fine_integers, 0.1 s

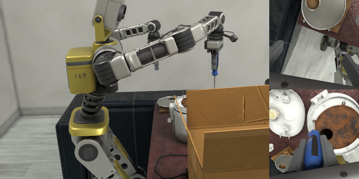R 514 12 322, -2 2 -100, -46 -89 -1, 24. L 287 391 241, 0 0 -100, 0 -100 0, 110. Base. Camera 97 -1621 817, 3 94 -33, 100 -6 -7
51445,1246,32232,-30414,7359,317,2393,28748,39067,24113,31414,17,5,11000,0,0,0

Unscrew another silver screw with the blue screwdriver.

51444,1249,32232,-27792,14533,320,0,28742,39056,24088,31416,16,5,11000,4,2,0
